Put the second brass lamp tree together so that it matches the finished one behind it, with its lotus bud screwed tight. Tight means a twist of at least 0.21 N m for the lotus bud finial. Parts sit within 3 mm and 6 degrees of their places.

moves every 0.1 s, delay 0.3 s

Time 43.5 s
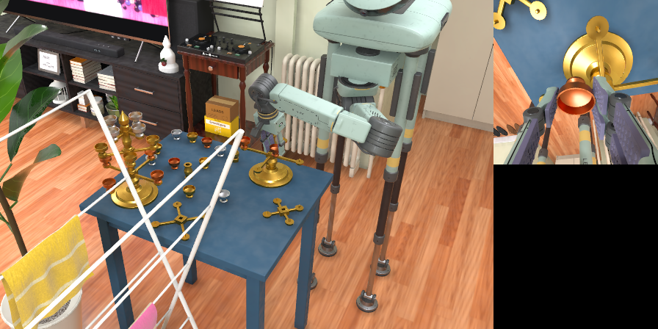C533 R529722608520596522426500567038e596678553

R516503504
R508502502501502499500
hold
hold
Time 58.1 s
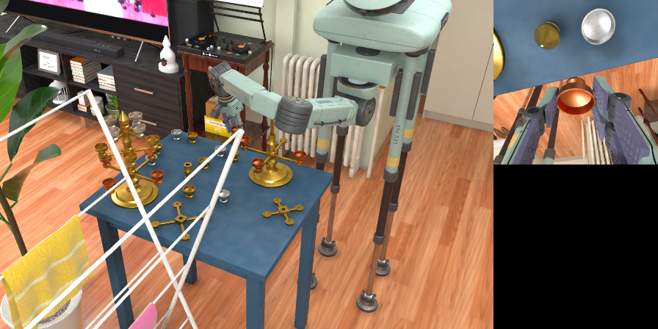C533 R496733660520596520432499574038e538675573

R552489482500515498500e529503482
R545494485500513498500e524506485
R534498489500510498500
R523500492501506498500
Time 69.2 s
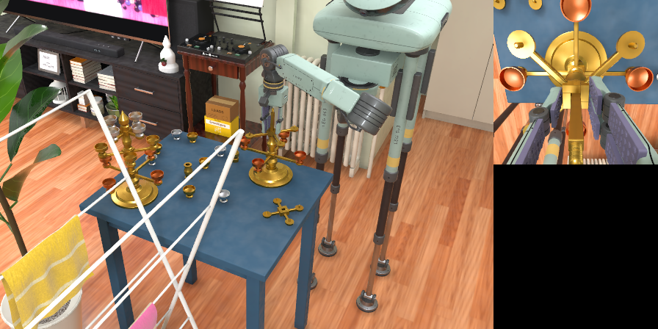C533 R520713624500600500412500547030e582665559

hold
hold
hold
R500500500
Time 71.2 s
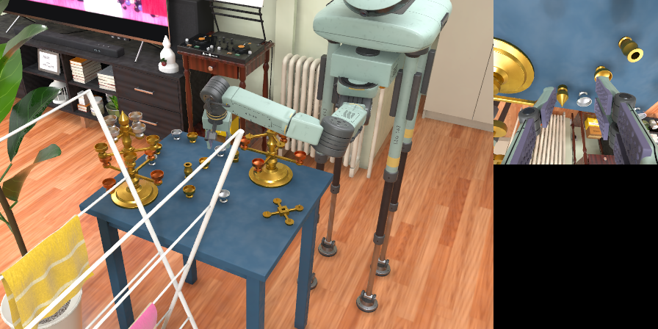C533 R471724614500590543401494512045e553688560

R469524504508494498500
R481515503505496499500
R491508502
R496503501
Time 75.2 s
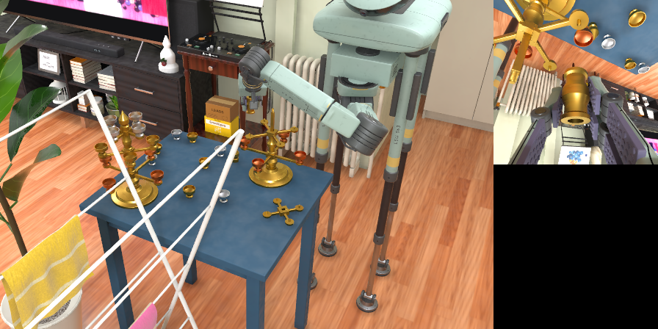C533 R507686624497580560400499496027e583677554

R516500500
R507500500
R503500500
hold
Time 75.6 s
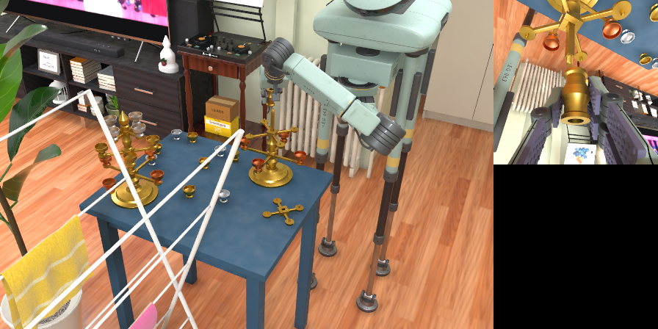C533 R520683625497580560400500496027e593678554

hold
hold
R499503500
R499508499
R500510499
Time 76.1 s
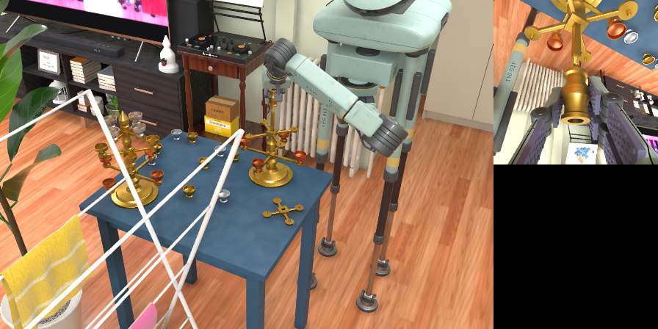C533 R521683625498580560400500496027e593678553

R500510500
R500510500
R500511500
R500512500
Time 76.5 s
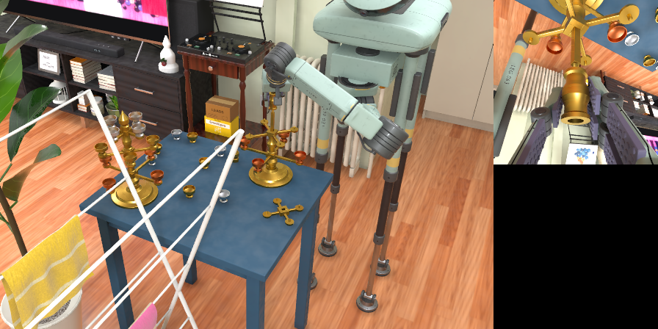C533 R521687624498580560400500496027e594680553

R500515500
R500523500
R500530499
R501529499e505519497
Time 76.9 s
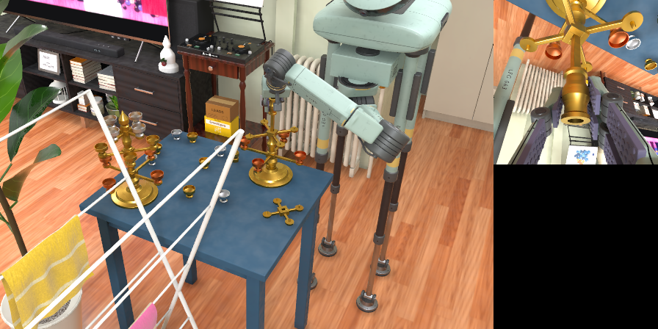C533 R521692625498580560400500496027e595683552

R501523500
R500516500
R500511500
hold
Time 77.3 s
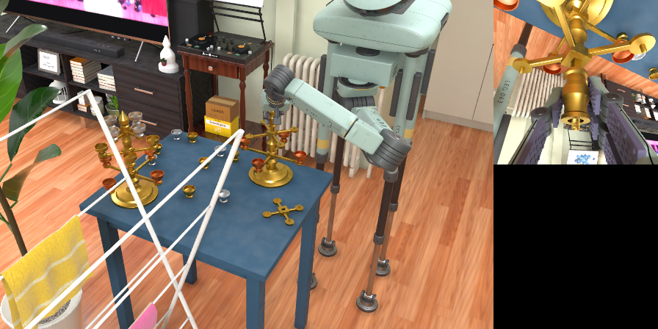C533 R521704624498580561400500496027e597690551

R500501500
hold
hold
R500500500500500500515
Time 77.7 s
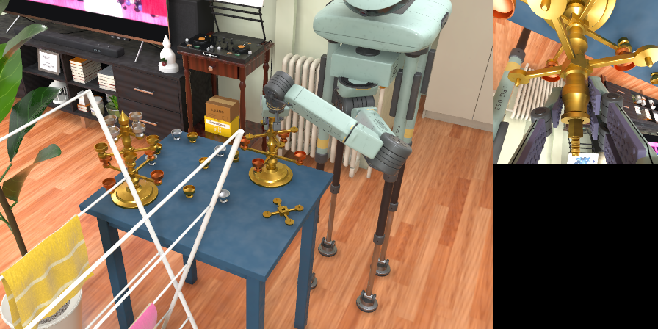C533 R521707625498580560400500496027e598692551

hold
hold
hold
hold
hold
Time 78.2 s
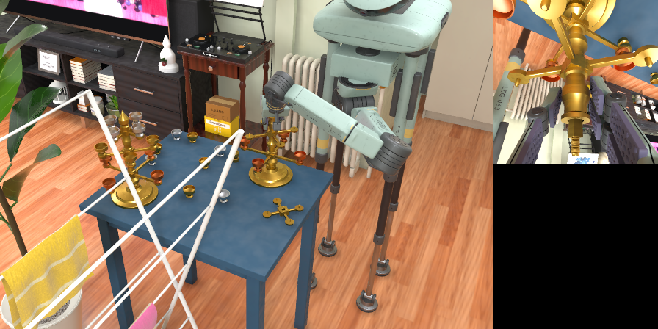C533 R521707625498580560400500496040e598692551

R500497493
R501492482
R493489472498500500500
R478488468495500500500
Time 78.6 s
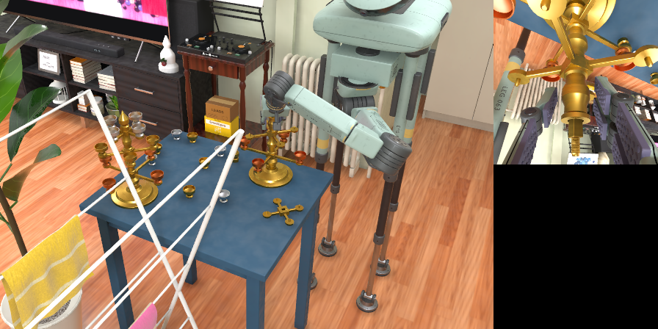C533 R521706624498580560400500496042e598692551

R462490470492500499515e466480502
R449492473489500499500
R441499480487500500500
R438508489486500500500
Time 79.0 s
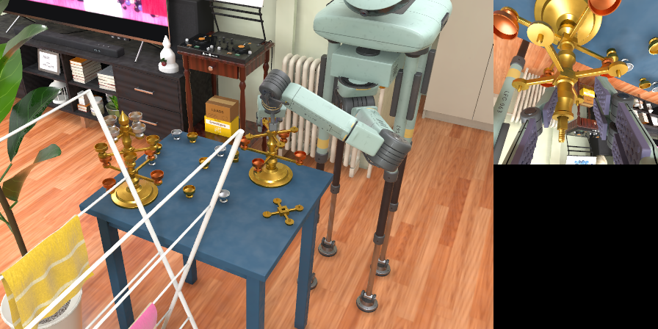C533 R512702611498583555400500496043e593687552

R443520502486500500500
R452531517486500500500
R462539529486500501500e457495515
R469543535486499501500
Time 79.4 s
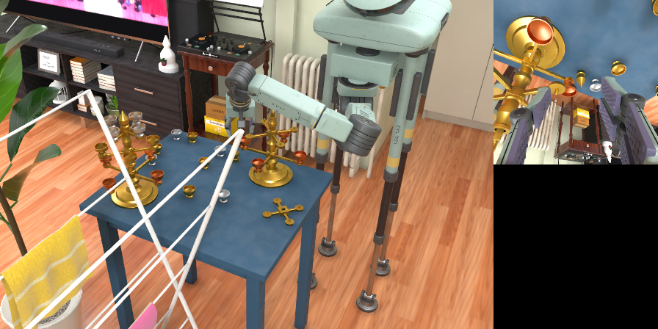C533 R488705606499592540400501496057e570677556

R472545538486499501500
R472546539486500501500
R473543538487500500500
R476539534489500500500
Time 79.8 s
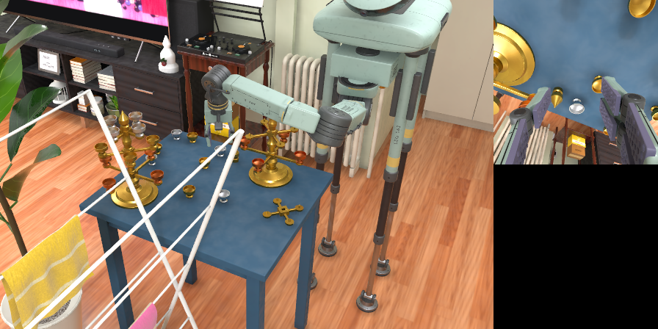C533 R474722619500598521400501496057e553675563

R480533528491500501500
R485525521493500501500
R490516514495500501500
R495508508
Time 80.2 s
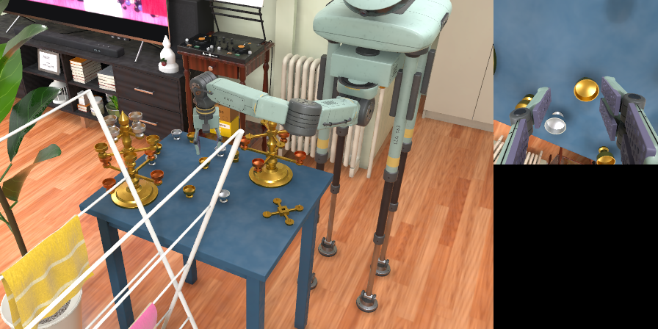C533 R464738633501600505400501496057e535675575

R498503503499500501500
hold
hold
hold
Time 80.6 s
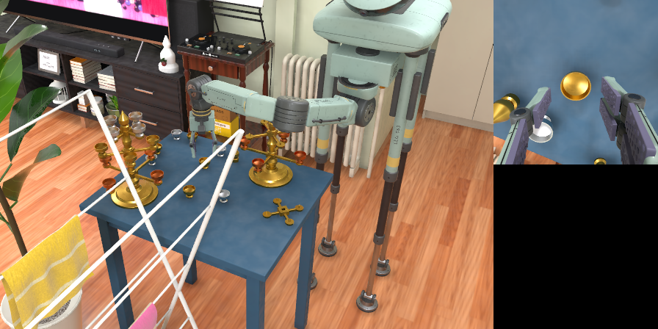C533 R461743637500600500400500496057e531675579

hold
R500508500
R501516500
R501520500
R500518499
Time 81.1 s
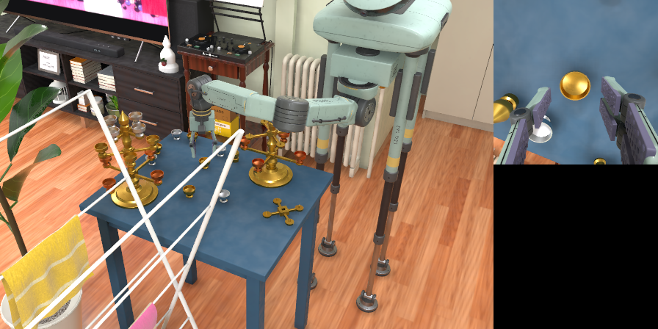C533 R461744637500600500400500496057e531676579

R500514500
R500510500500500500460e499508498
R500506500500500500460
R500502500500500500460
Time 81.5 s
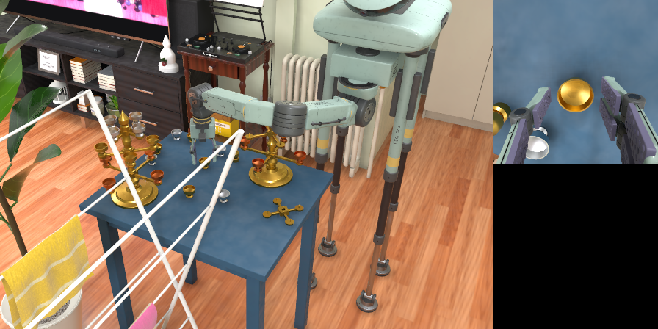C533 R462751637500600500400500496057e530679578

R500500500500500500460
R500500500500500500460
hold
hold
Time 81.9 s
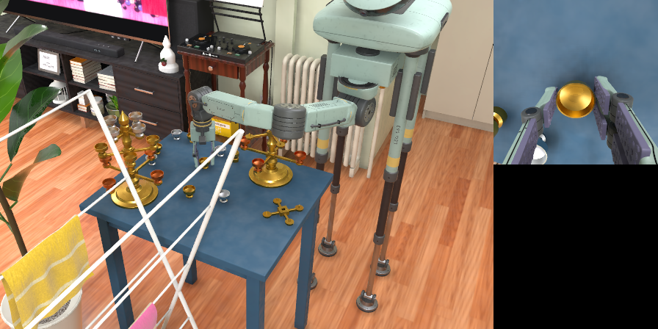C533 R462753637500600500400500496040e529681578

hold
R500498500
R501488500
R503475499
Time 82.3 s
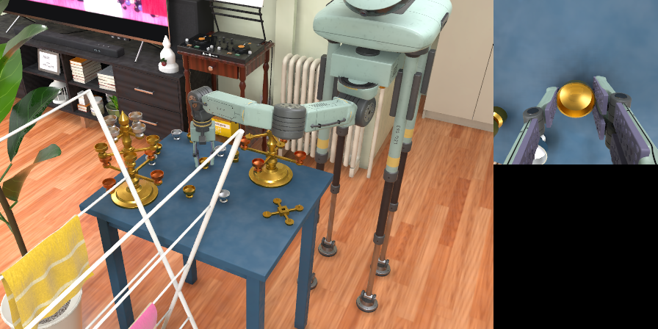C533 R462753637500600500400500496038e529681578

R512462494
R522454490
R529450486e526488483
R531451485e526494482
